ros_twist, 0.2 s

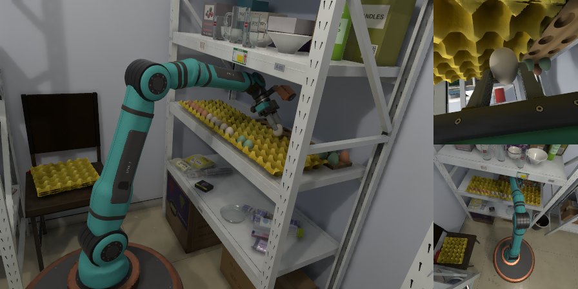R 301 -720 1003, -57 -43 -71, 59 -80 1, 40. Base. Camera -827 -140 1410, 89 -24 -39, -22 -97 10

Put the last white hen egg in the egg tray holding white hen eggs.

twist: {linear: {x: 0.053, y: 0.230, z: -0.001}, angular: {x: 0.00, y: 0.00, z: -0.42}}
gripper: {position: 0.039}
cmd_vel: {linear: {x: 0.000, y: 0.000}, angular: {z: 0.00}}
